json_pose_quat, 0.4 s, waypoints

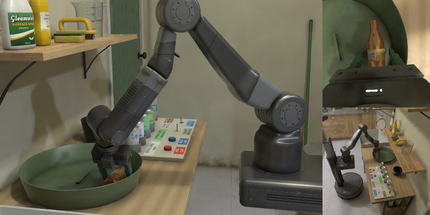R 556 92 41, -2 -38 -92, -100 4 1, 74. Base. Camera 189 1131 538, 20 -95 -24, -98 -21 -1
{"arm": {"position": [0.556, 0.092, 0.041], "rotation": [0.144, 0.680, -0.707, 0.132], "gripper": 0.074}, "base": [0.000, 0.000, 0.000]}

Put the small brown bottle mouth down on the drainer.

{"arm": {"position": [0.555, 0.089, 0.027], "rotation": [0.143, 0.680, -0.707, 0.132]}}
